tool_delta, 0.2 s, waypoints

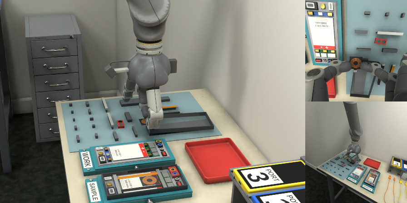R -2 545 1023, 0 100 0, -24 0 97, 19, tips 0 -23 158, 30 120 161, 0 20 161, -30 120 161. Base. Camera 590, 1 44 90, 100 -1 0

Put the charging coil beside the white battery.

R536429504500500500497t500501500i500503498m500498499r500502498 B501500500
